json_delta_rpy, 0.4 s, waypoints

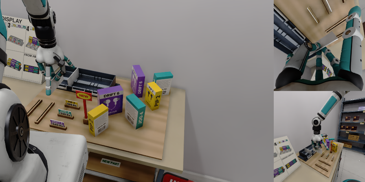R 596 140 136, 0 1 -100, 18 98 0, 2, tips 0 -8 146, 102 -33 138, 6 7 148, -6 7 148, -96 -31 142. Base. Camera -67 -183 637, 78 -3 -63, 3 -100 9

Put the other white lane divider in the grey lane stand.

{"arm": {"position": {"x": 72.7, "y": -85.0, "z": -16.1}, "rotation": {"roll": -0.1, "pitch": -0.3, "yaw": 0.0}, "grip": 0.00, "thumb": {"thumb_x": 0.0, "thumb_y": 4.6, "thumb_z": -2.7}, "index": {"index_x": 0.2, "index_y": -0.1, "index_z": -0.1}, "middle": {"middle_x": -5.7, "middle_y": -5.8, "middle_z": -4.1}, "ring": {"ring_x": 6.1, "ring_y": -6.1, "ring_z": -4.5}, "little": {"little_x": 3.0, "little_y": 0.9, "little_z": 1.0}}, "base": {"forward": -0.2, "left": 0.3, "turn_left": 0.0}}
